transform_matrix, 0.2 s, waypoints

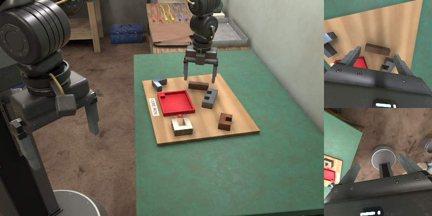R 456 8 253, 0 0 -100, 0 -100 0, 110. L 299 638 62, 0 0 -100, 86 51 0, 94. Base. Camera 839 -145 599, -56 59 -58, 73 68 -1
right matrix: 1.000 0.000 -0.001 0.456 0.000 -1.000 -0.001 0.008 -0.001 0.001 -1.000 0.253; gripper: 0.110
left matrix: -0.507 0.862 0.000 0.299 0.862 0.507 0.000 0.638 0.000 0.000 -1.000 0.062; gripper: 0.094
base: 0.000 0.000 0.000

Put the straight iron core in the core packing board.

right matrix: 1.000 0.000 -0.001 0.456 0.000 -1.000 0.000 0.008 -0.001 0.000 -1.000 0.253
left matrix: -0.507 0.862 0.000 0.298 0.862 0.507 0.000 0.638 0.000 0.000 -1.000 0.053
